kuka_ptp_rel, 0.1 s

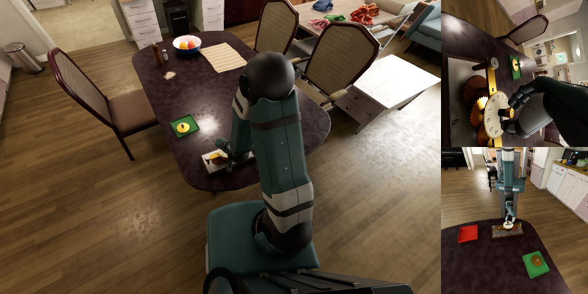R joints -15 36 142 -45 -43, 478 99 124, 39 -32 -86, 67 74 2, 30, tips 15 24 124, 24 69 126, 7 70 126. Torso joints 675. Base. Camera 10 168 863, 54 -4 -84, -8 -100 0

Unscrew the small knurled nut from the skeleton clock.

PTP_REL {A1 -0.01, A2 -1.21, A3 0.36, A4 0.84, A5 0.00}
GRIP(30.0)
